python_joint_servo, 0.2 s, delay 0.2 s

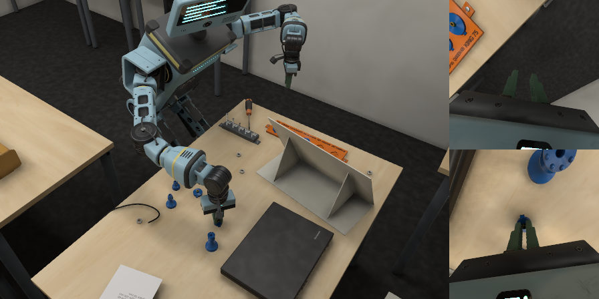R joints 114 51 -78 58 -98 89 43, 622 -484 762, 0 0 -100, -59 -81 0, 9. L joints 135 59 -92 119 -82 93 -82, 455 267 864, 0 -1 -100, -61 80 0, 26. Torso joints 283. Base. Camera 1140 -1143 1898, -43 58 -69, 80 60 0
right.servo_j([1.985, 0.886, -1.367, 1.019, -1.703, 1.558, 0.748])
right.gripper.move(0.009)
left.servo_j([2.348, 1.026, -1.600, 2.083, -1.432, 1.625, -1.431])
left.gripper.move(0.026)
torso.move(0.283)
base.move(0.000, 0.000, 0.000)

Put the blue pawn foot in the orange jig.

right.servo_j([2.008, 0.889, -1.363, 1.025, -1.703, 1.585, 0.750])
right.gripper.move(0.000)
left.servo_j([2.348, 1.027, -1.600, 2.084, -1.432, 1.625, -1.431])
